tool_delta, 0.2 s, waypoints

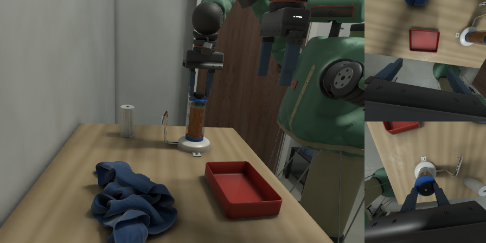R 66 156 744, 0 100 0, -97 0 -22, 41. L 192 59 514, 0 100 0, -4 0 100, 110. Base. Camera 339, 3 32 95, 100 -8 0

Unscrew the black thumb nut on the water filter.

R498501501500501500460 L501501500500500500500 B500500500
